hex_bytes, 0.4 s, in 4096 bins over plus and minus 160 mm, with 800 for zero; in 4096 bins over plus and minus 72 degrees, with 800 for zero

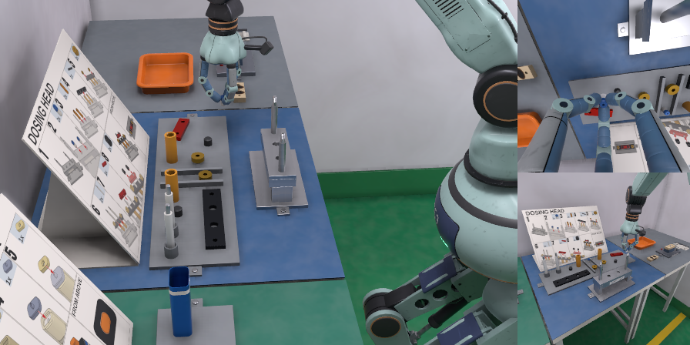R -70 710 1326, -2 100 0, -55 -1 -84, 8, tips 0 -13 146, 10 6 146, -10 6 146. Camera 811, 0 56 83, 100 -1 0

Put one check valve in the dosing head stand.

BBA93257A7EC7EA7ACFFF800800800800800800800800800
